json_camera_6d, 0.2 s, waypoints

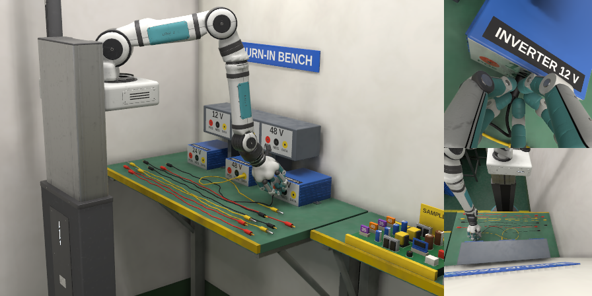R 208 147 2192, 53 68 52, 29 43 -86, 16, tips 0 -17 146, 13 -5 145, 9 12 146, -9 14 146, -16 -5 146. Base. Camera 752, 1 -97 -25
{"arm": {"position": [0.208, 0.147, 2.192], "rotation": [0.799, -0.601, -0.026, 0.293, 0.427, -0.855], "gripper": 0.016, "thumb": [0.000, -0.017, 0.146], "index": [0.013, -0.005, 0.145], "middle": [0.009, 0.012, 0.146], "ring": [-0.009, 0.014, 0.146], "little": [-0.016, -0.005, 0.146]}, "base": [0.000, 0.000, 0.000]}

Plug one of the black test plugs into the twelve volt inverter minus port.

{"arm": {"position": [0.205, 0.150, 2.189], "rotation": [0.796, -0.604, -0.031, 0.293, 0.428, -0.855], "gripper": 0.027, "thumb": [0.000, -0.020, 0.146], "index": [0.021, -0.007, 0.147], "middle": [0.012, 0.017, 0.147], "ring": [-0.014, 0.019, 0.147], "little": [-0.021, -0.007, 0.147]}, "base": [0.000, 0.000, 0.000]}
